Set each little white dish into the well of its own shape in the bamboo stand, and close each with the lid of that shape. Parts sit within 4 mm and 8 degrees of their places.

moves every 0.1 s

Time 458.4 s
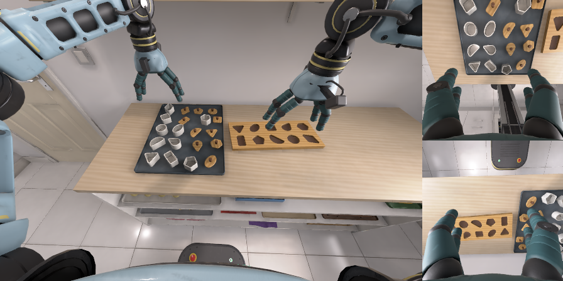C550 R560565321500600500400500504112t519434631i519566631m481566631r481434631e610514263 L462565354500600500600500496111t519566631i519434631m481434631r481566631e419524292 E503549

R500500499t500501500i500499500m500499500r500501500 L500499499
R501504498500499500500t500512500i500488500m500488500r500512500
R503511497500498500500
R506524494500495500500t500511500i500489500m500489500r500511500 L500500498
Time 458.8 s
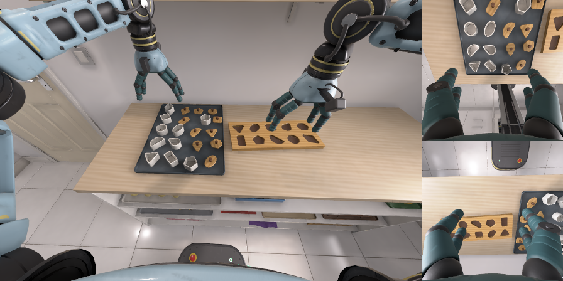C550 R560567321500600500400500503095t519445631i519556632m481556632r481444632e611515263 L462565354500600500600500496111t519566631i519434631m481434631r481566631e419524292 E503549

R510538491500493500500t500511499i500490499m500490499r500510499
R513550488500490500500t500511500i500489500m500489500r500511500e518522496
R515557486500489500500t500511500i500489500m500489500r500511500e520527496
R516560485500488500500t500512500i500489500m500489500r500511500
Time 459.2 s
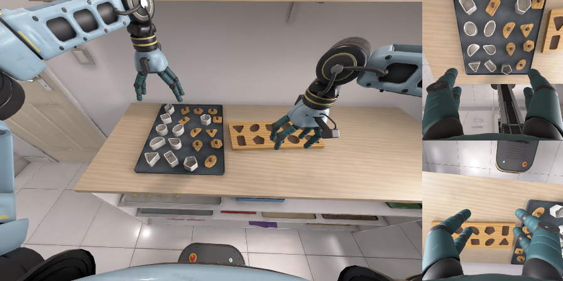C550 R565584317500600500400500492070t519458631i519544631m481544631r481456631e616521262 L462565354500600500600500496111t519566631i519434631m481434631r481566631e419524292 E503549

R517560485500487500500t500511500i500489500m500489500r500511500
R518560484500486500500t500505500i500490500m500490500r500510500
R519559483500485500500t500504500i500495500m500495500r500505500
R521558481501484500500t500501500i500499500m500499500r500501500
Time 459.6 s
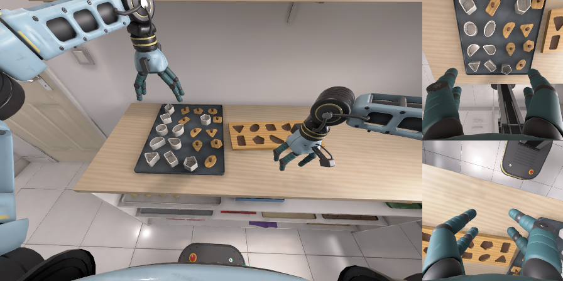C550 R571605312500600500403500475052t519466631i519534631m481535631r481466631e622530259 L462565354500600500600500496111t519566631i519434631m481434631r481566631e419524292 E503549

R523557480501483500500t500507499i500492499m500492499r500508499
R524551479500482500500t500501500i500498500m500498500r500502500
R524544479500482500500t500505499i500491498m500491498r500509498
R521532481500484500500t500498500i500502500m500502500r500498500
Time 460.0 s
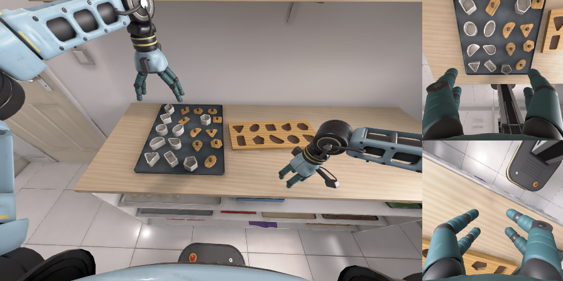C550 R578621307499600500409499458045t519470631i519530631m481530631r481470631e627539254 L462565354500600500600500496111t519566631i519434631m481434631r481566631e419524292 E503549

R517521485501487499500i500502500m500502500r500498500
R511510490500491499500
R505504494
hold
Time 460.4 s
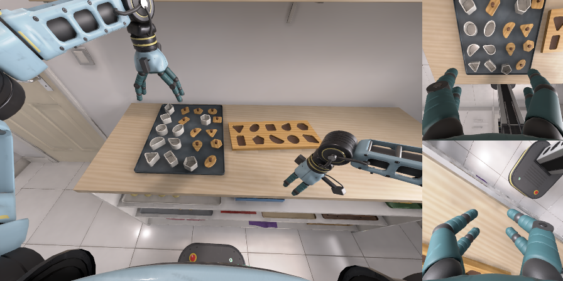C550 R583627303500600500415500447048t519468631i519532631m481532631r481468631e629543249 L462565354500600500600500496111t519566631i519434631m481434631r481566631e419524292 E503549

hold
hold
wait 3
R499499498
R499498498
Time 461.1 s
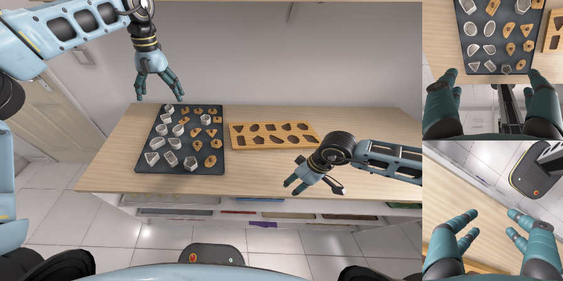C550 R583627303500600500415500447048t519468631i519532631m481532631r481468631e629543249 L462565354500600500600500496111t519566631i519434631m481434631r481566631e419524292 E503549

hold
hold
hold
B500500501
B501501505
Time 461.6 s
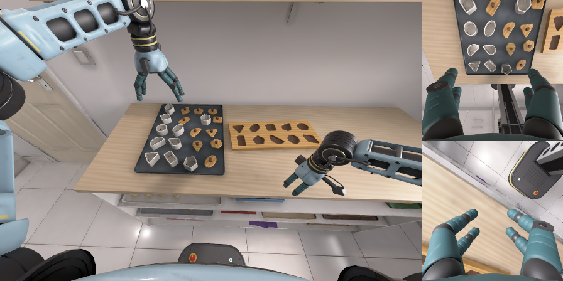C550 R583626303500600500415500447048t519468631i519532631m481532631r481468631e629543248 L462565354500600500600500496111t519566631i519434631m481434631r481566631e419524292 E503549

B502502514
B504504524
B505506533
B507508541
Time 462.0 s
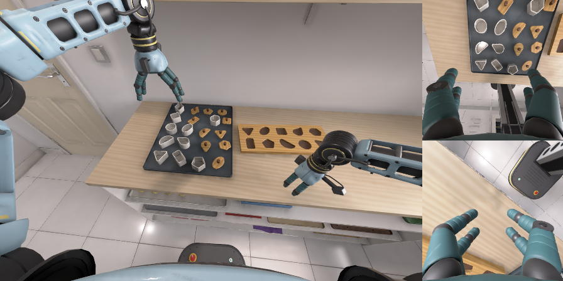C550 R583626303500600500415500447048t519468631i519532631m481532631r481468631e630543247 L462565354500600500600500496111t519566631i519434631m481434631r481566631e420524293 E503549

B508509549
B509510557
B510511563
B511512569
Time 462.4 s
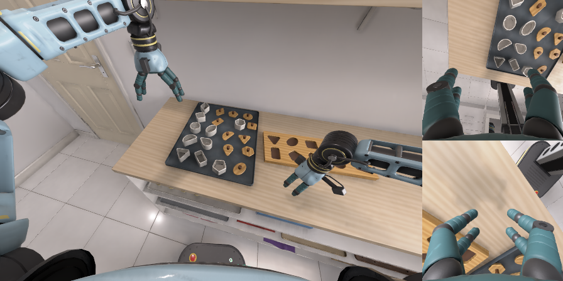C550 R583626303500600500415500447048t519468631i519532631m481532631r481468631e631543245 L462565354500600500600500496111t519566631i519434631m481434631r481566631e421524294 E503549

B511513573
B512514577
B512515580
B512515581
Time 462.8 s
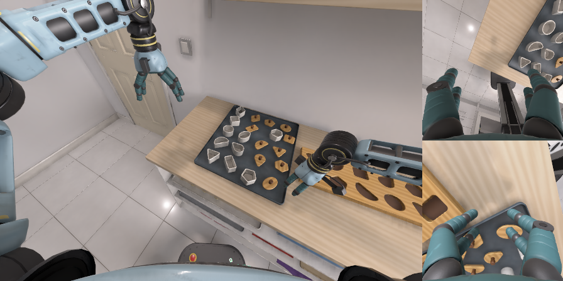C550 R583626303500600500415500447048t519468631i519532631m481532631r481468631e631543244 L462565354500600500600500496111t519566631i519434631m481434631r481566631e422524294 E503549

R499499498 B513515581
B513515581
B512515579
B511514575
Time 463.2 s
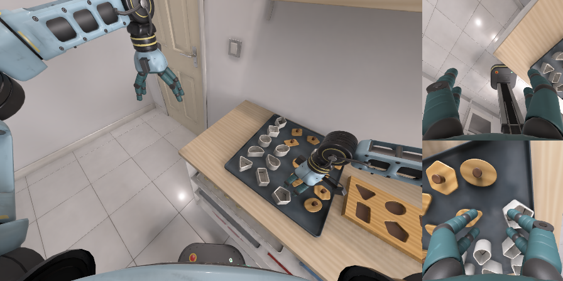C550 R583626302500600499415500447048t519468631i519532631m481532631r481468631e631543244 L462565354500600500600500496111t519566631i519434631m481434631r481566631e421524293 E503549

B511513571
L499499498 B511512567
B510511561
B508509553
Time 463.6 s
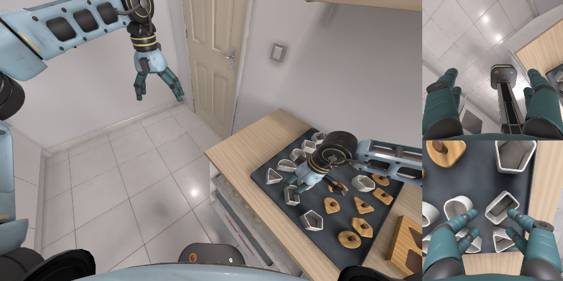C550 R583626302500600500415500447048t519468631i519532631m481532631r481468631e631543245 L462565354500600500600500496111t519566631i519434631m481434631r481566631e421524293 E503549

B507508545
B506506537
B505505529
B503503519
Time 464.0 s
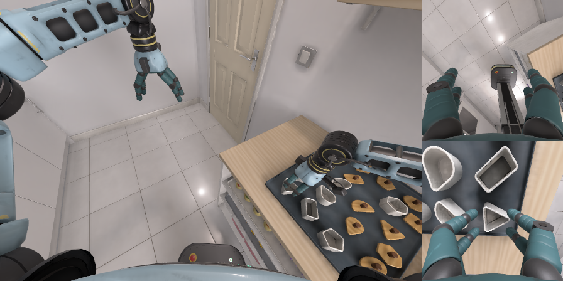C550 R583626302500600500415500447048t519468631i519532631m481532631r481468631e630543247 L462565354500600500600500496111t519566631i519434631m481434631r481566631e420524292 E503549

B501502510
hold
hold
hold
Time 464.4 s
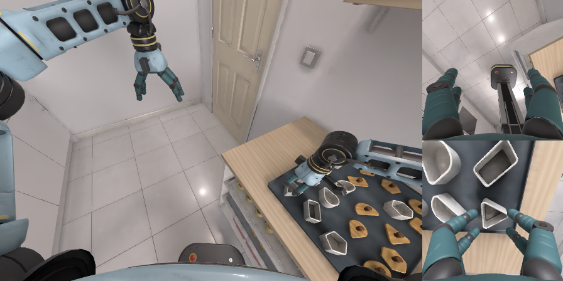C550 R583626303500600500415500447048t519468631i519532631m481532631r481468631e630544249 L462565354500600500600500496111t519566631i519434631m481434631r481566631e419524292 E503549

hold
hold
hold
hold
hold
